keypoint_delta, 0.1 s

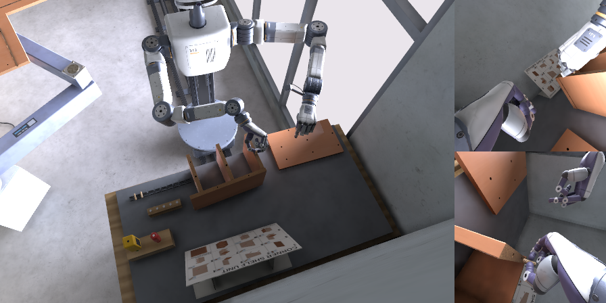R 127 1192 554, -4 52 -85, 100 3 -3, 0, tips 17 36 106, 19 54 108, 7 44 68, -10 41 61, -21 40 55. L 304 1181 639, -19 83 -52, 13 55 83, 0, tips 21 -44 80, 17 -48 125, 6 -44 74, -10 -40 66, -22 -39 60. Base. Camera 1412, 0 90 43, 100 0 0

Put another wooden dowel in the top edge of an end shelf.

R501498496499510507499511507t500502499i500498499m500500500r500500500l500500500 L500500500t500500500i500501500m500500500r500500501l500500500 B500500500
